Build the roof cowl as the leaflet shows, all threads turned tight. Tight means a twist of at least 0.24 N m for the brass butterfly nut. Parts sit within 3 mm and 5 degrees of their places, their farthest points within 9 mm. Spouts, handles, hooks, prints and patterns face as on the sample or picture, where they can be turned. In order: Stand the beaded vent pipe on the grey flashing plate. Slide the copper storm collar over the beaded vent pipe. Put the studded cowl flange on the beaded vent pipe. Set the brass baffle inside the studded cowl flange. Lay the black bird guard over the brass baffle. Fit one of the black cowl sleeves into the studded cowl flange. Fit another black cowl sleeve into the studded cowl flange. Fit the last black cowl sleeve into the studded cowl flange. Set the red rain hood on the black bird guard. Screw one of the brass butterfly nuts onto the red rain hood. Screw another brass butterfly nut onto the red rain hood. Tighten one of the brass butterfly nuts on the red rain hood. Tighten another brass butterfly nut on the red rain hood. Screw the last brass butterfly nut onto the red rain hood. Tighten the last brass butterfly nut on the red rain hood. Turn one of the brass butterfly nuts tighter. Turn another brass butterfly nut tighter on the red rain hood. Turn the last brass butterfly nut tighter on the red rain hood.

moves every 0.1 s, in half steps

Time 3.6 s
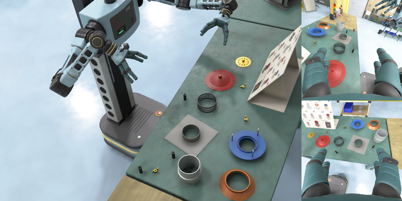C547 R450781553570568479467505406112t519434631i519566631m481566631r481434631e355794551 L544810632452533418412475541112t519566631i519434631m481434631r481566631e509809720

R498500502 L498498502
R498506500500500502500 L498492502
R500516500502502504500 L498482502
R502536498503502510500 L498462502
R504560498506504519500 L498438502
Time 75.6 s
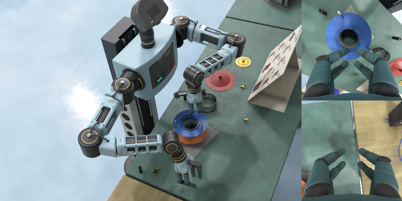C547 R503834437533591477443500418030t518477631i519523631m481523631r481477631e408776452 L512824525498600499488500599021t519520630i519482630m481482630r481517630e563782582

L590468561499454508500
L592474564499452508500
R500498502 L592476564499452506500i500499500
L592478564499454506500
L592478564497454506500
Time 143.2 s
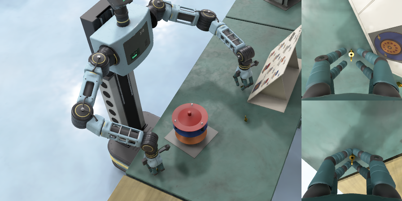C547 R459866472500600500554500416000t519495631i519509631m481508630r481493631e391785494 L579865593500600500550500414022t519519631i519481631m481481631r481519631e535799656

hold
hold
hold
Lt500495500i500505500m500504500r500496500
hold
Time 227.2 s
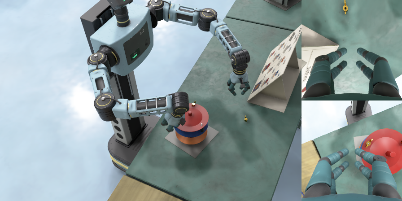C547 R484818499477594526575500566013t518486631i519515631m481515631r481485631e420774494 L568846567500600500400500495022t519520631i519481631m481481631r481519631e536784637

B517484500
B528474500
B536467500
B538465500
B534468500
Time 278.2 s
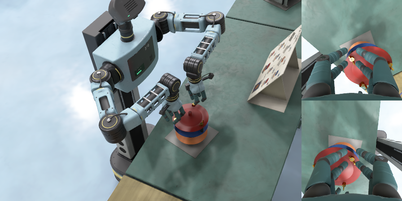C547 R485824512497600496415500553019t518483631i519518631m481517631r481483631e428774465 L515824539505600502536500407018t519518631i519483631m481483631r481517631e542769608

hold
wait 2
L498500502500502500500
R498502504 L498500502500506500500
R498510504 L498500502500510500500
R498518504 L496502502500512500500
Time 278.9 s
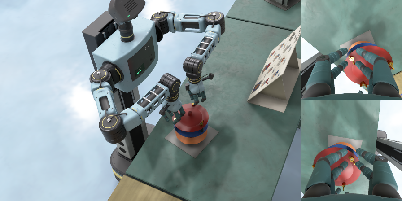C547 R485824512497600496415500553019t518483631i519518631m481517631r481483631e428774465 L515824538505600502534500406018t519518631i519483631m481483631r481517631e542769607

R500524504500502500500 L496504502498512500500
R500526502 L498508502
R500522502 L498512502
R498516502 L500516502500502500500
L500520502
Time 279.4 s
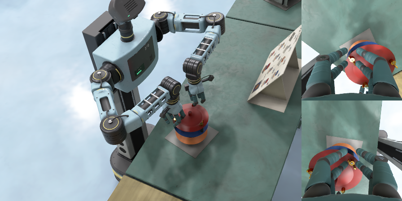C547 R485829512497600496416500554019t518483631i519518631m481517631r481483631e428776465 L514826538505600501528500404018t519518631i519483631m481483631r481517631e542771607

R498504502t500504500i500496500m500494500r500505500 L500522502
L498518502
Rt500504500i500496500m500494500r500505500 L498514502
Rt500504500i500496500m500499499r500501499
Rt500504500i500496500m500500499r500500499 Lt500496500i500505500m500505500r500494500
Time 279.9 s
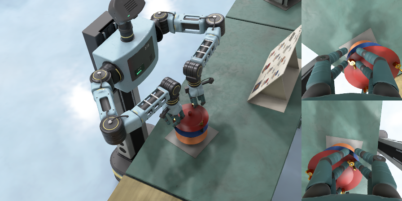C547 R485830512497600496416500554010t518488631i519513631m481514632r481486632e428777465 L514830538505600502528500404018t519518631i519483631m481483631r481517631e542772607

Rt500504500i500496500
Rt500504500i500496500 Lt500496500i500505500m500505500r500494500
Rt500504500i500496500 Lt500496500i500505500m500505500r500500499
Rt500504500i500496500 Lt500496500i500505500m500501500r500500499
Rt500503500i500496500 Lt500496500i500505500
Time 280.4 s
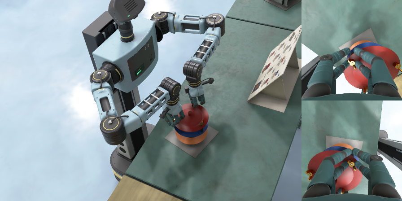C547 R485830512497600496416500554000t518493631i519508631m481514631r481485631e428777465 L514830538505600501528500404005t519511631i519490631m481487632r481516632e542772607

Rt500503498i500495498m500494498r500506498 L500500502t500495501i500505500m500499500
Rt500506497i500491495m500489496r500511496 Lt500495500i500505500
Rt500502499i500496498m500495499r500504499 Li500501500m500502500
Rm500496499 Lt499493496i500512494m500514495r500487495
R500498502 L500500502500506500500t499498498i500505497m500507498r500494498
L500500496500540500500m500505498
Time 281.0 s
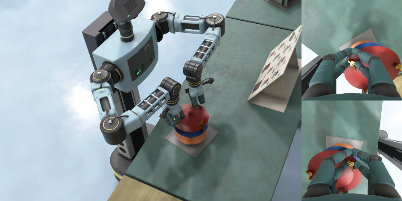C547 R485830512497600496416500554000t518494631i519507631m481513631r481486631e428777465 L514830538505600501527500404000t518507631i519494631m481489631r481515631e542772607

L501498490500578500500t500499499
L500498484500606500500
L496498483500618500500
L491498485497620494500
L487498487491622489500
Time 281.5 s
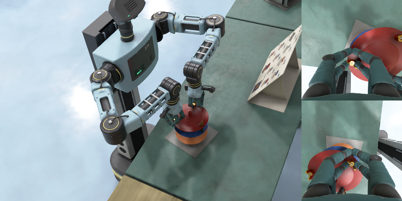C547 R485830512497600496416500554000t518494631i519507631m481514631r481486631e428777465 L514830535506600498458500409000t518508630i519495631m481487631r481515631e542773606

L483496490483622484500
L482496494480622484500
L480496498479622488500e512500539
L482496500485618492500
L484498500490608497500
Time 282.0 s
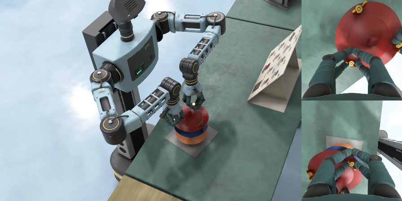C547 R485830512497600496416500554000t518494631i519507631m481514631r481486631e428776465 L511829533505598479403500475000t518508630i519495631m481486632r481515631e544773612

L486500501496594500500
L488500503498586502500
L488500503500582502500
Rm500495498 L487500505500580502500
L487500505500578500500
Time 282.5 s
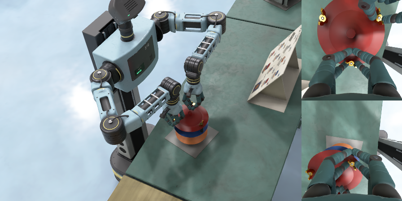C547 R485830512497600496416500554000t518494631i519507631m481514631r481487631e428776465 L509829533491597479407500538000t518508630i519495631m481485632r481515631e544775614

Rr500503499 L487500507500568500500i500503498
L489500505500550500500
L494500501500512502500t500501500i500499499m500506498r500496498
L498500500500470502500t500507500i500493500m500501499r500499499
L504500498500428500500t500509501i500489501m500498500r500502500
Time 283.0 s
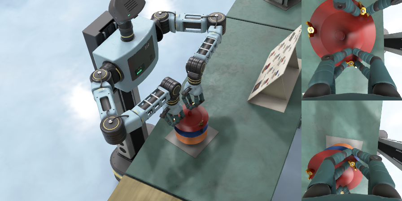C547 R485830512497600496416500554000t518494631i519507631m481515631r481487631e428776465 L508829533487597481418500558001t518509630i519493630m481484632r481515631e544776614

L508498497500396500500t500508501m500498500
L512492497500376500500r500503500
L516484500500364500500m500499499e494474481
Rt500501499i500497498 L518480502510360503500e489470467
L518480504517360508500
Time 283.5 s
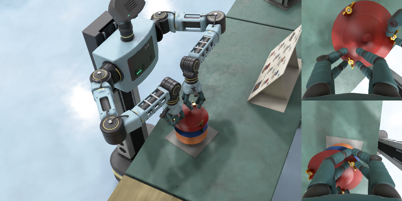C547 R485830512497600496416500554000t518494631i519507631m481514631r481487631e428777465 L511827533505598479403499474018t518517631i519483631m481482631r481517631e544772612

L517482508523360514500
Rt500502499 L517484512520358516500
Ri500497499 L512488517513358513500m500501500
L508492521505358509500
L502496524502360504500
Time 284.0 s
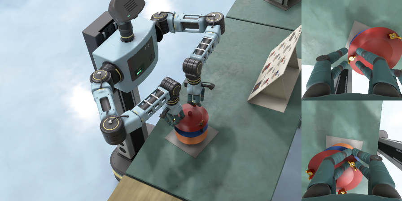C547 R485830512497600496416500554000t518494630i519507630m481514631r481487631e428777465 L514824536505600498474500403018t518517631i519483631m481483631r481518631e542769607

L498498524500358500500
L494500521500358500500e500486504
L490500521500360500500e498488500
L488500517500368500500
L486504515502382500500
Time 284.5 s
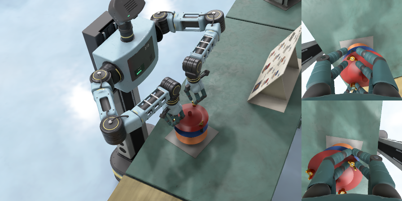C547 R485830512497600496416500554000t518494630i519507630m481514631r481487631e428777465 L513824540504600503569500428018t518517631i519483631m481483631r481518631e542768608

L489514511502416500500
L493522505500450500500
L496526504500476500500
L498526502500496500500
L502518500500524500500
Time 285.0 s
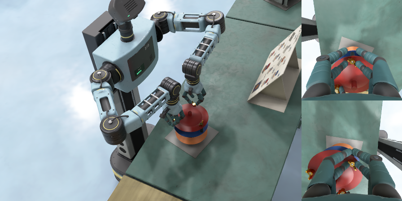C547 R485830512497600496416500554000t518494630i519507630m481514631r481487631e428777465 L512828541502600505592500460018t518517631i519483631m481483631r481518631e542769608

L506510499500550500500t500494500i500506500m500504501r500495501
L509504495500568500500r500498501
L507502495500572500500t500494500m500505500r500501500
L505502494500564500500t500494499i500506499m500500499
L503502494500550500500t500494500i500506500m500501499r500499499
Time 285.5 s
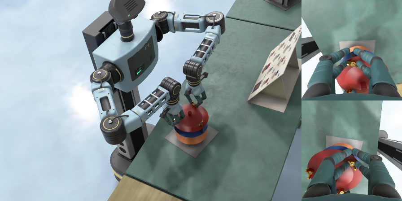C547 R485830513497600496416500554000t518494630i519507630m481514631r481487631e428777465 L514830541504600504568500426005t518510631i519489631m481483632r481520632e542770608

L499500494500532500500t500494500
Li500505500
Lt500494496i500510495m500515495r500487496
Lt500490494i500516491m500520492r500482493
Lt500497498i500505497m500510497r500492498
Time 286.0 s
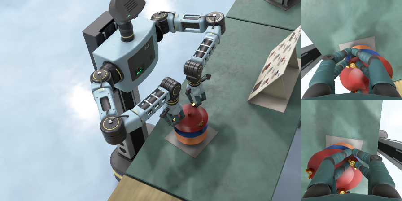C547 R485830512497600496416500554000t518494630i519507630m481514631r481488630e428777465 L514830540505600503557500418000t518505630i519494631m481483632r481517631e542770608

Lt500499499i500502498m500507497r500496498
Rt500501499i500498499m500495498 L494500499500498500500m500507498r500496499
Rt500496500i500503500m500498499r500499500 L494500499500492500500t500499499
R500494502t500491501i500508501m500502500r500496501 L494500501500482500500
R500488502t500490501i500510501m500503500r500495501 L492500501498474500500
R498476500 L492500501498470500500
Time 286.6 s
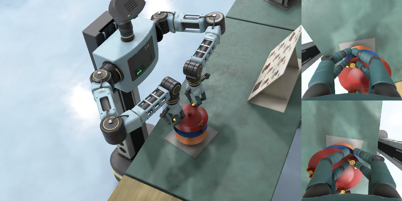C547 R485829513497600496416500554011t518486631i519513631m481516631r481485631e428776465 L514830540504600504564500423000t518506630i519493630m481482632r481518631e542770608

R496464500 L494500501500470500500
R494460497 L494494501500476500500t500500499i500501500m500507498
R492468497 L496482500t500505500i500497500m500505498r500498499
R492484495 L496468500500490500500t500509501i500491501m500502499r500501500
R492500495 L496454500500490500500t500510501i500490501m500500499
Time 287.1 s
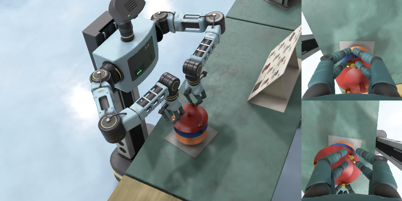C547 R484823512497600496416500554018t518483631i519518631m481517631r481483631e427774465 L513828541504600504575500434004t518511630i519490630m481482632r481516631e542770608

R494508497 L494450501500482500500
L494456501500470500500
L492472503500458500500
L490490503500448500500e498486500
L490504503500444500500
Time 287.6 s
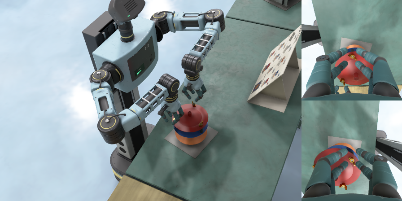C547 R484824511497600496416500554019t518483631i519518631m481517631r481483631e427774465 L512820540503600505588500453019t518518631i519483631m481482631r481517631e542766608

R498500502 L490514503500444500500
L492516501500454500500
L494518501500466500500
L496514502500480500500
hold
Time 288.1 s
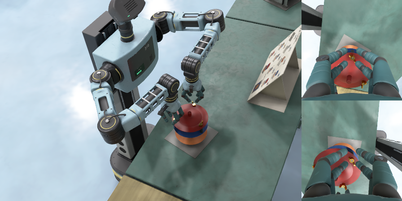C547 R484824511497600496416500554019t518483631i519518631m481517631r481483631e427774465 L510823540501600506599500483019t518518631i519483631m481482631r481517631e541766607

L498502504
hold
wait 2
R500498504
R500500504498502500500 L500500502
R501500506 L502502502498498500500
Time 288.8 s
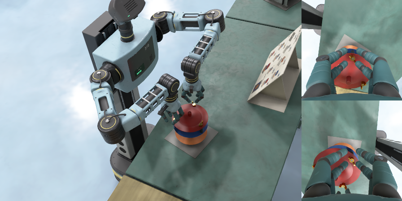C547 R484824512497600496416500554019t518483631i519518631m481517631r481483631e427774465 L510824541501600506599500484019t518518631i519483631m481482631r481517631e541766607

R501502506500504500500 L502506502
R501502506500504500500 L502512502
R499506506 L500518502500500500500
R500512504e502500500 L500522502
R500516504 L500524502
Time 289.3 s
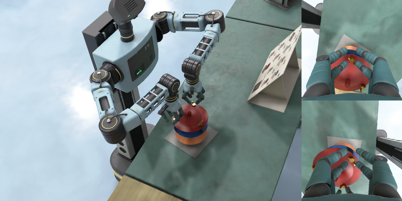C547 R484825512497600495417500556019t518483631i519518631m481517631r481483631e428775465 L511827541501600505599500485019t518518631i519483631m481482631r481517631e542767607

R500520502 L500520502
R498522502 L498514502
R498518502
R498514502 Lt500495500i500506499m500504500r500496500
Li500506499
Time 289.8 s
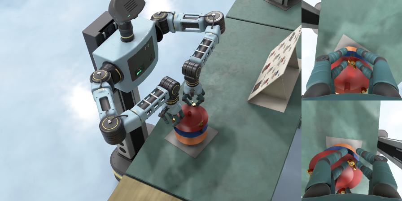C547 R484829512497600495417500556019t518483631i519518631m481517631r481483631e428776465 L510830540501600505599500485017t518517631i519483631m481483631r481516631e542769607

Lt500495500i500505500m500504500
Lt500495500i500504500m500504500r500501500
Lt500495500i500504500m500504500
Lt500495500i500505500m500505500
Lt500495500i500504500m500499500
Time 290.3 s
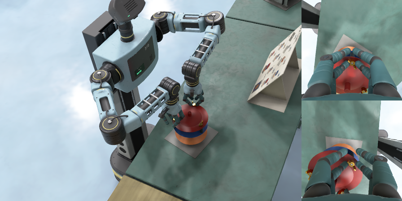C547 R484830512497600495417500556019t518483631i519518631m481517631r481483631e428776465 L510830541501600505599500485001t518508631i519491631m481488631r481516631e542769607

Lt500496500i500504500
Rt500505500i500494500m500495500r500506500 Lt500498499i500504499m500506498r500495499
Lt500488493i500519489m500523489r500479491
Rt500505500i500494500m500495500r500506500 Lt500492496i500512494m500516494r500486495
Rt500505500i500494500r500501500 Lt500498499i500504498m500506498r500496498
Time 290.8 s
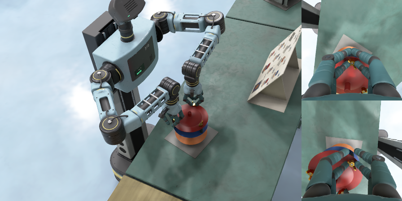C547 R484830512497600496417500556009t518488631i519512631m481514632r481486632e428776465 L510830540501600505599500485000t518505630i519494630m481489631r481514631e542769607

Rt500505500i500494500m500500499 Lt500499500i500503499r500496499
Rt500505500i500494500m500500499
Rt500505500i500495500r500501499
Rt500507496i500489494m500486495r500515494 Lt500498499
Rt500516490i500474483m500471485r500530484 L502500502500504500500
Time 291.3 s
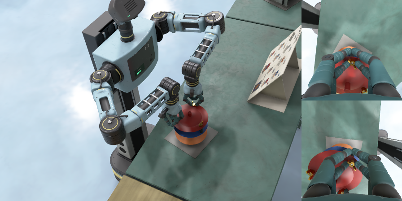C547 R484830512497600495417500556000t518494631i519506632m481513631r481487631e428776465 L510830540501600505599500485000t518506631i519493631m481489631r481515631e542769607

Rt500511493i500481488m500478490r500523489 L504500502500526500500
Rt500504498i500492496m500489496r500512495 L508500501500550500500
Rt500499500i500500499m500495499r500506498 L510500499500568500500i500503498
Rt500499500 L510500497500574500500
L511500495500576500500m500507498
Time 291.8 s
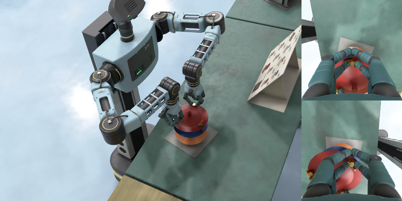C547 R484830512497600495417500556000t518493630i519506630m481513631r481487632e428776465 L512830540502600505588500452000t518506631i519493631m481488631r481515631e542769607

Rm500494498 L509500493500576500500
Rt500506497i500491495m500486494r500514494 L507500493500578500500
Rt500517490i500474483m500469482r500530482 L503500492500578500500
Rt500520487i500470477m500464476r500535476 L501500492500568500500
Rt500513492i500479486m500471484r500526484 L499500494500554500500
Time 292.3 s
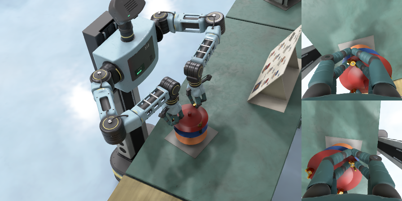C547 R484830513497600496417500556000t518495628i519504629m481513631r481490630e428776465 L515830539505600503552500414000t518506631i519493630m481489631r481519632e542770607

Rt500506497i500488493m500480491r500517492 L494500495500534500500
Rt501499500i500498499m500490496r500507497 L492500499500520500500
Rt500497502i500502501m500494498r500503499
Rt500497501
Rt500499500i500501500
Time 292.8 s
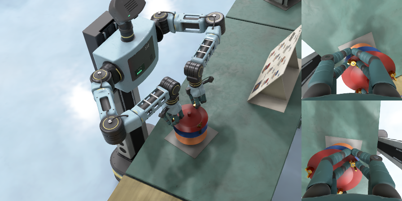C547 R484830513497600496417500556000t518491630i519506630m481516632r481490631e428776465 L515830538505600502540500409000t518506631i519493630m481489631r481520632e542770607

Rt500511494i500484490m500475488r500520489
Rt500523486i500469476m500460474r500535476
Rt500526482i500464468m500453464r500541466
Rt500519487i500472477m500460472r500534475 Li500504499
Rt500513492i500479485m500467481r500526483
Rt500507497i500488492m500475488r500518490
Rt500501500i500497498m500484494r500509496
Rt500495502i500505502m500492498r500501500
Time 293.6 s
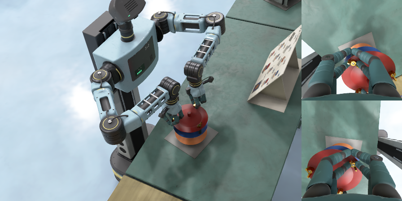C547 R484830513497600496417500556000t518493628i519505628m481516632r481491630e428776465 L515830538505600502540500409000t518506631i519493631m481489631r481520632e542770607

Ri500505502
Rr500503499
Rt500512494i500483490m500473486r500521488
Rt500524486i500467475m500458472r500536474
Rt500526482i500465469m500453463r500540466
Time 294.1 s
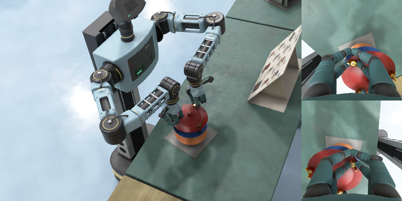C547 R484830513497600496417500556000t518494627i519503627m481515632r481493629e428776465 L515830538505600502540500409000t518506631i519493631m481489631r481520632e542770607

Rt500518488i500474479m500459472r500533475
Rt501512493i500481487m500466480r500525484
Rt501506497i500490493m500475487r500513493
Rt501500500i500499499m500484493r500505498 Lr500490497
Rt500494502i500507502m500492497r500497502
Rt500495502
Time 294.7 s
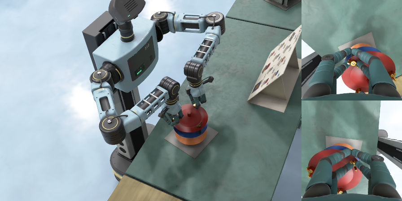C547 R484829513497600496417500556001t519490628i519507627m481516632r481497627e427776465 L515829538505600502540500408000t518506631i519493631m481490631r481520632e542770607

Ri500505502
Rt500510496i500487494m500476489r500511495
Rt500522488i500470480m500461476r500525483
Rt500527482i500463469m500453463r500533472
Rt500520487i500471477m500456469r500530477
Rt500514492i500479485m500463477r500524484
Rt500508496i500487492m500472486r500517491 Lt500499499
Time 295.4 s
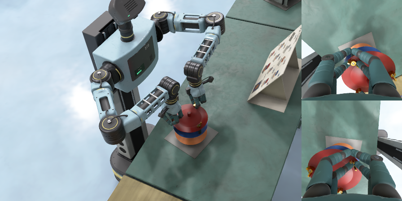C547 R484829513497600496417500556000t519493627i519503626m481515631r481496628e427776465 L515829538505600502540500408000t518506630i519493631m481490631r481520632e542770607

Rt500502499i500495497m500481492r500509496 Li500503498
Rt500496502i500505502m500491497r500499501
Rt500495503i500507503m500493498r500497502
Rt500496502 Li500503499
Rt500506497i500491496m500480491r500508496
Rt500520489i500473482m500463478r500523485
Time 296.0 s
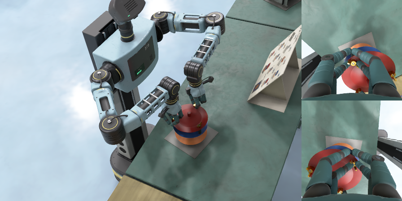C547 R484829513497600496417500556000t519492628i519505627m481516632r481497627e427776465 L515829538505600502540500408000t518506630i519493630m481490631r481520632e542770607

Rt500528481i500463468m500453463r500534471
Rt500521487i500471477m500457469r500530477 Lt500498499
Rt500515491i500479485m500464478r500524483
Rt500508496i500487492m500477488r500517489
Rt500502499i500495497m500486494r500509495
Rt500496502i500505502m500495499r500499500
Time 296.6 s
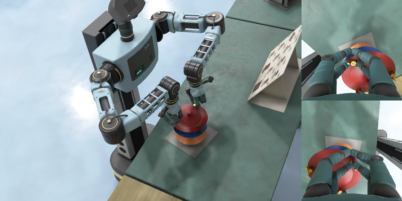C547 R483829513497600496417499555000t519492628i519504626m481510629r481496628e427776465 L515829538505600502540500408000t518506630i519493630m481490631r481520632e542770607

Rt500495502i500507503m500498500r500497501
Rt500496502
Rt500506497i500492496m500486494r500508496
Rt500520490i500473483m500469482r500525484
Rt500522487i500469478m500465477r500529479 Li500504499
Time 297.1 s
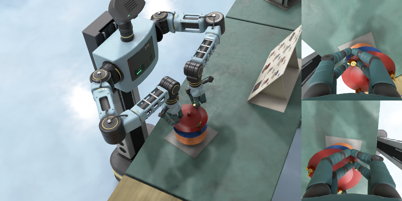C547 R484829513497600496417499555000t519493627i519503626m481511630r481497627e428776465 L515829538505600502540499408000t518506630i519493630m481490631r481520632e542770607

Rt500516492i500477485m500468481r500524484
Rt500509496i500486492m500476488r500516491
Rt500503499i500495498m500485494r500508497 L492502501500494500500
R500506500498506498500t500497502i500504502m500494499r500498501 L492502503500480500500
R498506502498526498500t500495502i500506503m500496499r500496502 L489502507500462502500
R495508506498550500500m500496499 L489502509502446502500
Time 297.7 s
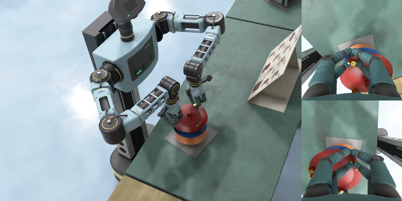C547 R483829513497600496421500561002t519489629i519507628m481512630r481495629e427776465 L514829538505600502553499415000t518506630i519493631m481491631r481519632e542770607

R493508507500568500500t500509496i500488494m500481492r500512494 L489502509502440502500
R495508510500576500500t499522487i500471479m500466478r500528480 L489502509502444500500
R495508510498580500500t499527482i500464469m500458467r500537469 L493502507500460500500
R495508510498582500500t500520487i500472478m500463474r500531476e504500500
R497508510498582500500t500514492i500480486m500469482r500525484e504500500 L498502504
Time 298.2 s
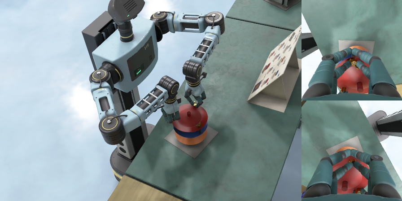C547 R482829515495600499462499593000t519493627i519503626m481511630r481495628e428776465 L513829539504600503576499436000t518506630i519493631m481492631r481519632e542770607

R499508510498582500500t500508496i500488492m500477488r500517490e504500500
R501508508498568500500t500501499i500497498m500486494r500508496e504502500
R504510504498550500500t500495503i500506503m500495499r500499501e502500502
R504510502496532500500i500506503m500495499e504504498 Li500503498
Re504504500
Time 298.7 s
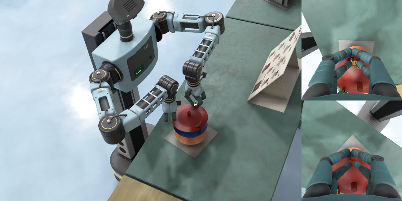C547 R481828517495600501496499600003t519489630i519508628m481513630r481493629e428776465 L513829539504600503577499436000t518506630i519493630m481494630r481520632e542770607

R506510499t500509495i500487493m500480491r500515492
Rt500522486i500470478m500465478r500530479
Rt500527481i500464469m500457467r500538468
Rt500520487i500472478m500461473r500533474 Li500503499
Rt500514492i500480486m500468481r500526482
